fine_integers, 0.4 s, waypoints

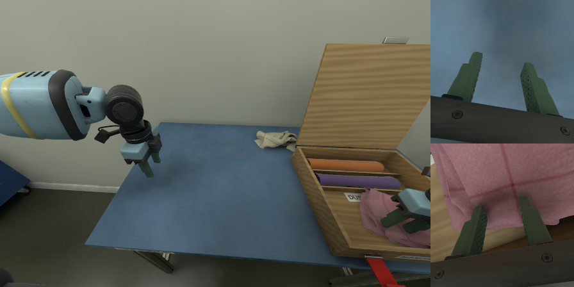R 388 -467 33, -1 -1 -100, -20 -98 1, 39. L 477 226 95, 0 0 -100, 100 0 0, 46. Base. Head 5 42. Camera 207 7 450, 74 6 -67, 9 -100 0
38770,-46697,3303,31177,-3226,-106,3872,47671,22611,9473,22166,22255,-99,4640,0,0,0,860,7319

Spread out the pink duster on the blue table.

38812,-46762,2284,31214,-3179,-120,3872,47648,22710,9517,22182,22253,-82,4639,-13,-32,0,843,7316
